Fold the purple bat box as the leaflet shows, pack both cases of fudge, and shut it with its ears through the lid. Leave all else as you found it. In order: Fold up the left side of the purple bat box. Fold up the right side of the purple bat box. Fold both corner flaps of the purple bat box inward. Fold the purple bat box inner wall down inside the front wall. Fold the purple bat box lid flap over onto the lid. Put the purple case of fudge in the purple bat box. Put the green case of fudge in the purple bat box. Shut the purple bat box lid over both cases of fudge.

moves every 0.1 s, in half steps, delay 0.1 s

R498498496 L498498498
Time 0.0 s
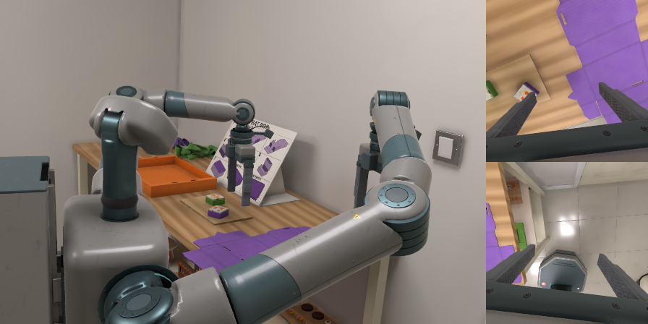C514 R581599522500600500533500405128e567566445 L504622623500600500533500406128e418554618

R498496496 L498496498
R498490498e498494504 L498490498e506492501
R498480498e498484504 L498480496e506482499
R498470498e498472504 L500468496e506470499
R498460496e498462504 L498458496e506460499
R500448496e499454506 L500448496e506452499
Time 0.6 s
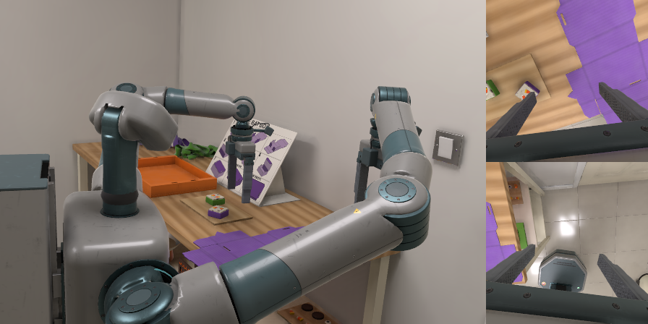C514 R581596522500600500533500405128e566563445 L504619623500600500533500406128e418550617

R500438496e497446506 L498438498e506444499
R500432498e497440508 L498432498e506440499
R498430498e497438506 L498430498e506436499
R498432496e497438506 L498430498e506436499
R498436496e498440504 L500434496e506438499
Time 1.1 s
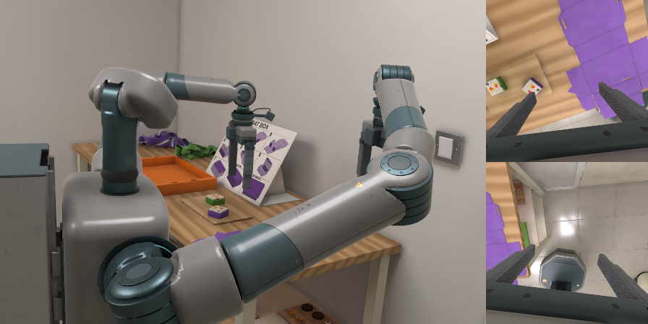C514 R581583522500600500533500405128e566551446 L503606623500600500533500406128e418539617

R498440496e498442504 L500438496e506440499
R500444496e498446504 L500442496e506442501
R498442496e498446504 L498442498e506442501
R498444496e500446504 L498442498e504444502
R498440496e498444504 L498440498e504442502
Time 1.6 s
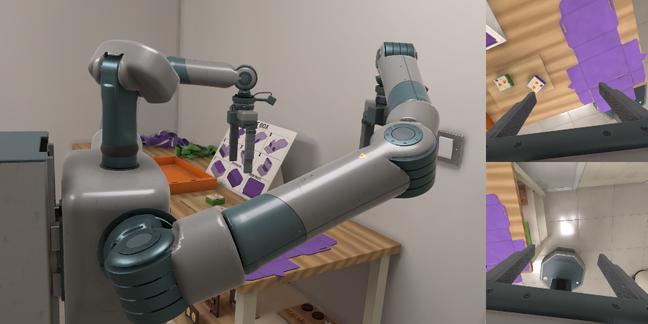C514 R581572522500600500533500405128e566539445 L504595623500600500533500406128e418527617

R498442498e498444504 L498440496e506442501
R500438498e499442506 L500438496e506440499
R500440498e499444506 L500440496e506440501
R498438496e499442506 L500438498e506440501
R498438496e498442504 L498436498e506440499
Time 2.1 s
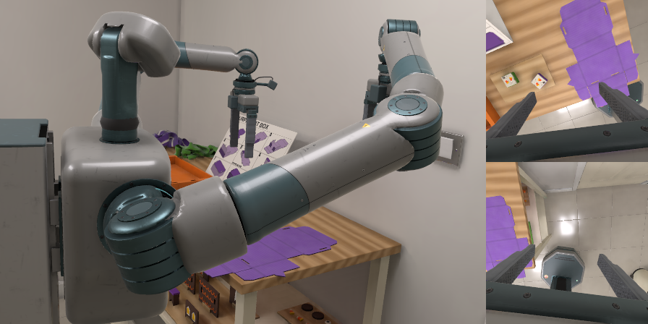C514 R581559522500600500533500405128e566528446 L504582623500600500533500406128e418516617

R498440496e498444504 L498438498e506442499
R498442496e498446504 L498442496e504442500
R498442496e499446506 L498442496e506442499
R498444496e498446504 L498444496e506444501
R500442496e499446506 L498442496e506444501
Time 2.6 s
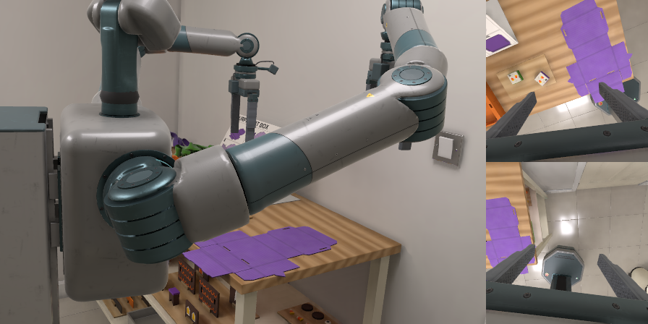C514 R581549522500600500533500405128e566517445 L504572623500600500533500406128e418504617

R498442496e499446506 L498442496e506444501
R498442496e499446506 L498442496e506444501
R498442496e499444506 L498440496e506442501
R498442496e498444504 L498440498e506440501
R498440496e498442504 L500438498e506440501
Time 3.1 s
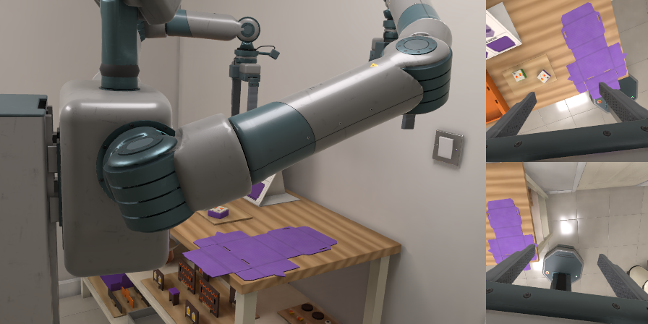C514 R581538522500600500533500405128e566506445 L504561623500600500533500406128e418493617

R498440496e499442506 L500438498e506440501
R500438496e499442506 L500438496e506440501
R500442496e501444506 L498442496e506440501
R498450496e502448504 L498448496e506444503
R498460496e502458504 L498458496e506454503
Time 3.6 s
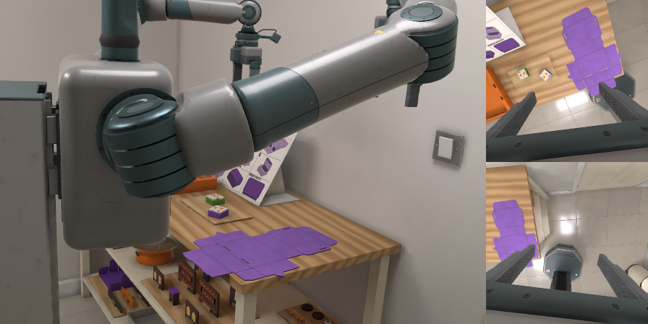C514 R581527522500600500533500405128e566494445 L504550623500600500533500406128e418482617

R498470496e500470504 L498470496e506468501
L498482496
hold
hold
hold
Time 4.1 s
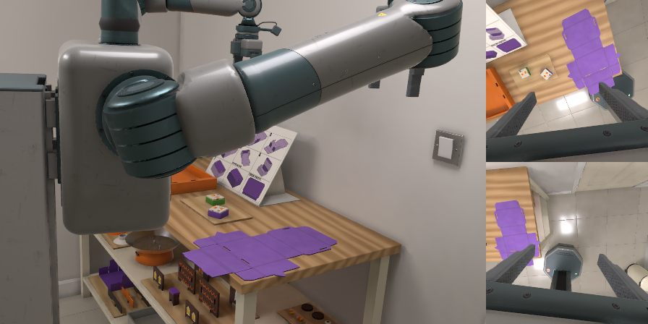C514 R581523522500600500533500405128e567491445 L504546623500600500533500406128e418478618

hold
R498496496 B500502501
B499508504
B496517509
B494528514
B492538519
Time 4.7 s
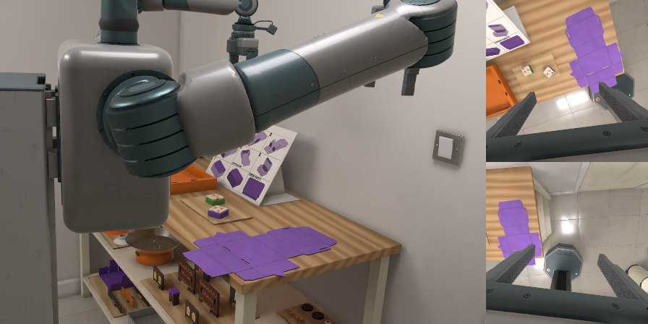C514 R577523530499600500535501406128e563490454 L497546629499600500535501406128e411478623

B491546524
B489551527
B488555528
B488557529
B488556530
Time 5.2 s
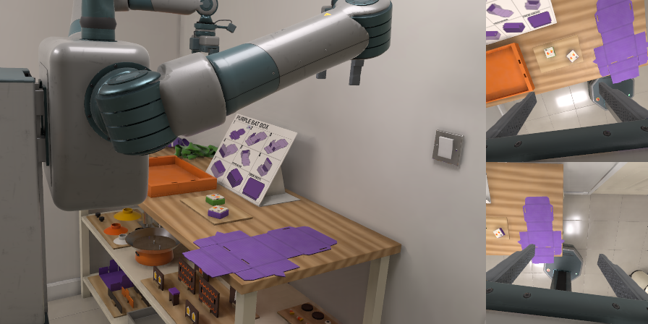C514 R553523569500600500544500410128e548490491 L464546660500600500544500410128e380478644

B488554529
B489550526
B491544523
B493536519
B495527514
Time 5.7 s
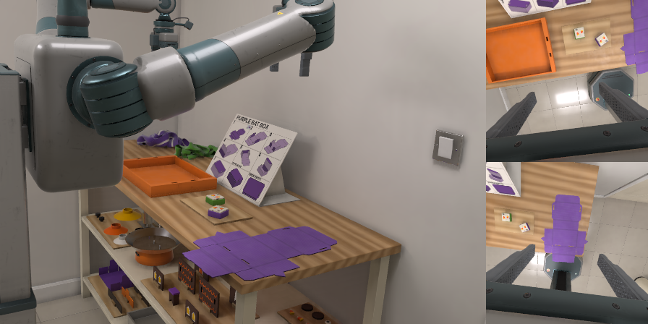C514 R529523602500600499552500415128e532490522 L431546684500600499552499415128e350478659

B497516509
hold
hold
hold
hold
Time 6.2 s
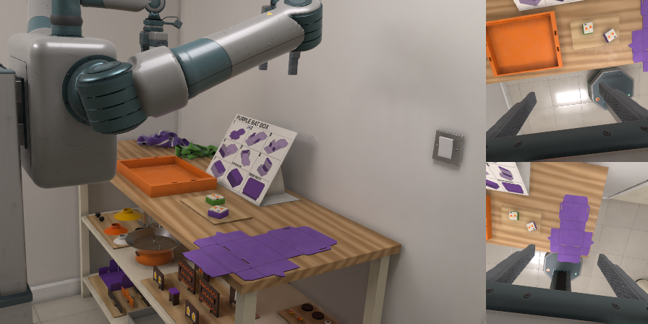C514 R526523605499600500553500415128e529490527 L427546686500600500554500416128e345477662

hold
hold
hold
hold
hold
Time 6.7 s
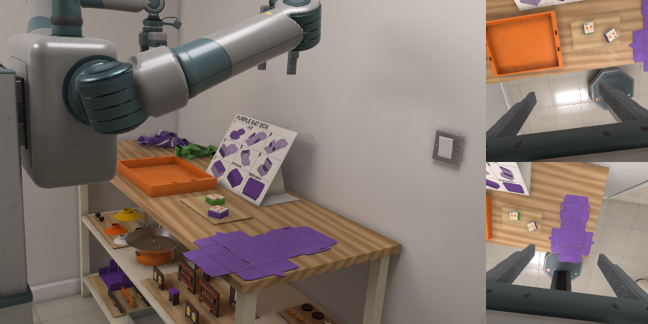C514 R525523607500600500554500416128e528490528 L426546687500600500554500416128e344478662

hold
hold
hold
hold
R499500494500500500495 L496502498500500500489
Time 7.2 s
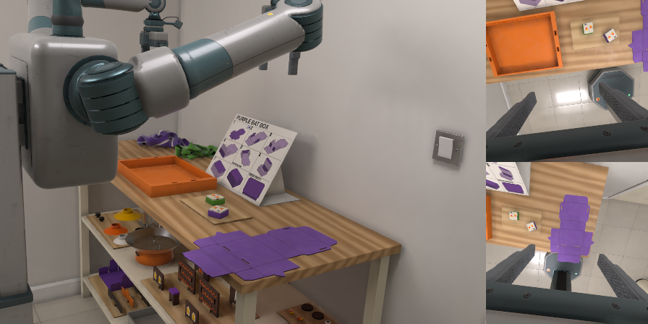C514 R525523606500600500553500415128e528490528 L426546687500600500554500416128e344478662

R507506475502500498500e514498476 L488518501500504498500
R513518454504498496495e529492449 L475542507500508496490
R519548438505498493500e543490417 L459578509497514494500
R521582431505498491496e547492400 L449610510497520492489
R519612436505498493500e550516408 L450636501495526490500
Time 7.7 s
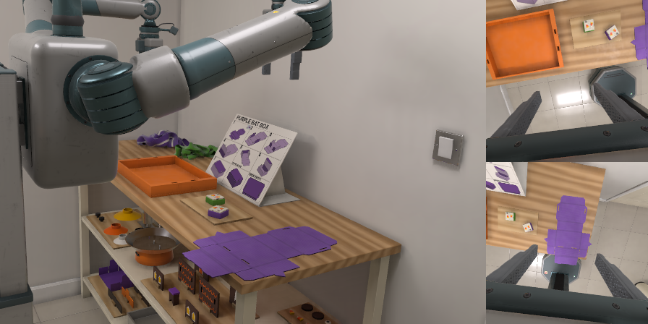C514 R528529599503600502554500416114e534489517 L421556689503600499548497412096e337489664

R516628444504498496495e548540424 L459648490493530491490
R513628456504498496500 L477644476493532491500e462648516
R510622465 L492634467493532491500e474588505
R509620471504498498495 L505626453493534489489e488538499
R507626473504498498500 L513626438493540487500
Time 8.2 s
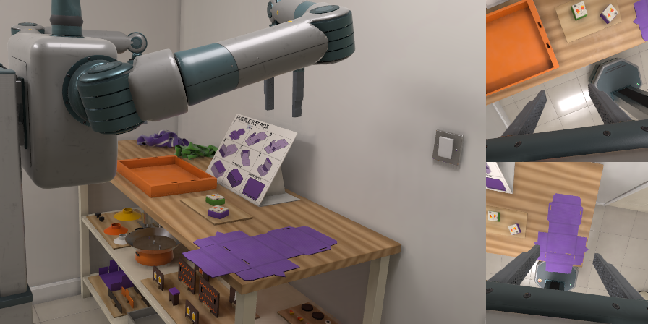C514 R531554591507600504555500417104e542498504 L417584686509599492528490405075e329514667

R505634475504498496495 L524630425492544485489
R504642479 L537628413492548481500
R502644486504498496495 L548622404492550481489
R503646488 L559612395494552479500
R503646488504498498495 L568600386495554476490
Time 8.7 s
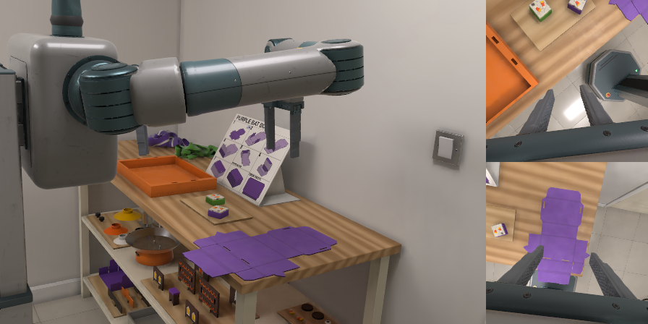C514 R532582588510599506556500417094e547514501 L424609670516597483495483402053e330530669

R502646486 L573588377495554476500
R501646488504498496496e506582497 L576578371495556474489
R501646490 L578566367497556474500
R499646492502500498495 L579556363497558472489
R499646494 L577546357499558472500
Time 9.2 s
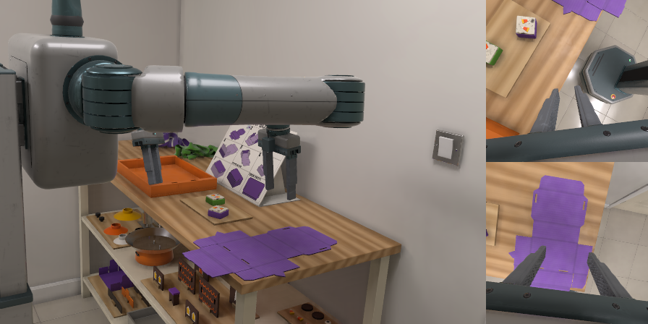C514 R532611586511599508557500418080e548530500 L439625645523593472456485411021e338560667

R499646494502500500495 L576536353499560470490
R499646494 L572528347498560468500
R499636494502500498495 L565518356499558470489
R499614494 L551510376499550474500
R500582496 L534504408500536480500
